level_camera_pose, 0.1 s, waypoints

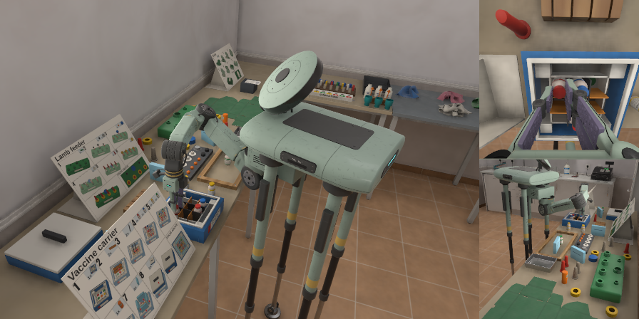R -193 857 1012, 0 100 0, 31 0 95, 21. Base. Camera 949, 3 53 85, 100 -7 0
R452714503500600500531500595021 B500500500

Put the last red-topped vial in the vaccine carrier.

R452715503500600500531500595031
